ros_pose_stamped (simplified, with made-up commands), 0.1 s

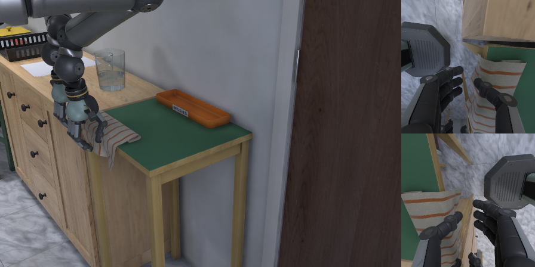R 341 -62 18, 16 1 -99, -99 -2 -16, 20, tips 0 -20 145, 23 18 147, 0 18 146, -23 18 147. L 358 94 19, 16 -1 -99, 99 2 16, 20, tips 0 20 145, 23 -18 147, 0 -18 146, -23 -17 146. Base. Camera -82 -1157 589, 54 72 -44, 80 -60 0
right_pose: {position: {x: 0.3409, y: -0.0618, z: 0.0185}, orientation: {x: -0.713, y: 0.697, z: -0.054, w: 0.058}}
right_gripper: {position: 0.0198}
right_thumb: {thumb_x: 0.0000, thumb_y: -0.0197, thumb_z: 0.1450}
right_index: {index_x: 0.0230, index_y: 0.0178, index_z: 0.1466}
right_middle: {middle_x: 0.0000, middle_y: 0.0178, middle_z: 0.1465}
right_ring: {ring_x: -0.0230, ring_y: 0.0176, ring_z: 0.1468}
left_pose: {position: {x: 0.3576, y: 0.0939, z: 0.0194}, orientation: {x: 0.698, y: 0.711, z: 0.052, w: 0.058}}
left_gripper: {position: 0.0202}
left_thumb: {thumb_x: 0.0000, thumb_y: 0.0199, thumb_z: 0.1447}
left_index: {index_x: 0.0230, index_y: -0.0178, index_z: 0.1465}
left_middle: {middle_x: 0.0000, middle_y: -0.0180, middle_z: 0.1463}
left_ring: {ring_x: -0.0230, ring_y: -0.0174, ring_z: 0.1464}
base: {forward: 0.0000, left: 0.0000, turn_left: 0.000}

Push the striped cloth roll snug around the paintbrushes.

right_pose: {position: {x: 0.3343, y: -0.0615, z: 0.0188}, orientation: {x: -0.713, y: 0.697, z: -0.054, w: 0.058}}
right_gripper: {position: 0.0201}
right_thumb: {thumb_x: 0.0000, thumb_y: -0.0197, thumb_z: 0.1448}
right_index: {index_x: 0.0230, index_y: 0.0176, index_z: 0.1464}
right_middle: {middle_x: 0.0000, middle_y: 0.0179, middle_z: 0.1463}
right_ring: {ring_x: -0.0230, ring_y: 0.0178, ring_z: 0.1467}
left_pose: {position: {x: 0.3513, y: 0.0933, z: 0.0197}, orientation: {x: 0.698, y: 0.711, z: 0.053, w: 0.058}}
left_gripper: {position: 0.0206}
left_thumb: {thumb_x: 0.0000, thumb_y: 0.0200, thumb_z: 0.1449}
left_index: {index_x: 0.0230, index_y: -0.0177, index_z: 0.1465}
left_middle: {middle_x: 0.0000, middle_y: -0.0188, middle_z: 0.1463}
left_ring: {ring_x: -0.0230, ring_y: -0.0170, ring_z: 0.1470}
base: {forward: 0.0000, left: 0.0001, turn_left: 0.000}
